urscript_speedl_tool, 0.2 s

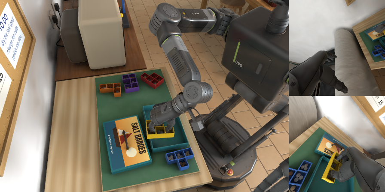R 57 666 409, -1 100 5, -100 -1 -7, 20, tips 15 23 124, 15 71 125, 6 45 63, -10 43 56, -22 42 51. L 302 482 161, 0 100 0, 87 0 49, 96, tips 15 12 123, 21 -106 124, 4 -106 125, -13 -107 122, -28 -104 102. Base. Camera 765, 0 76 65, 100 0 0

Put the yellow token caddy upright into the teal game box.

speedl(in_tool([0.064, -0.070, 0.057, -0.03, -0.01, -0.35]), a=5) # right
rq_move(243) # right
set_thumb([0.000, 0.000, 0.000]) # right
set_index([0.000, 0.000, 0.000]) # right
set_middle([0.000, 0.000, 0.000]) # right
set_ring([0.000, 0.000, 0.000]) # right
set_little([0.000, 0.000, 0.000]) # right
speedl(in_tool([-0.002, 0.001, 0.000, 0.00, 0.00, 0.00]), a=5) # left
rq_move(0) # left
set_thumb([0.000, 0.000, 0.000]) # left
set_index([0.000, 0.000, 0.000]) # left
set_middle([0.000, 0.000, 0.000]) # left
set_ring([0.000, 0.000, 0.000]) # left
set_little([0.000, 0.000, 0.000]) # left
set_base([0.000, 0.000, 0.00])
